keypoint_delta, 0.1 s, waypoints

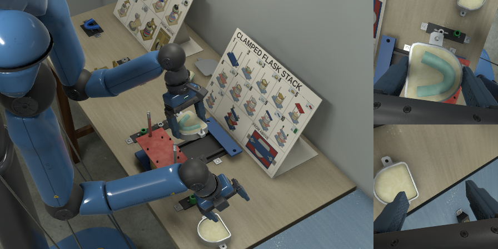R 104 1232 896, 43 88 21, 81 -48 32, 94. L -5 1139 1111, 20 95 -22, -79 2 -61, 83. Base. Camera 2174, -1 71 70, 100 1 0

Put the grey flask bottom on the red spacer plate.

R504499495457498501469528507 L475491506498501510481506500 B500499500
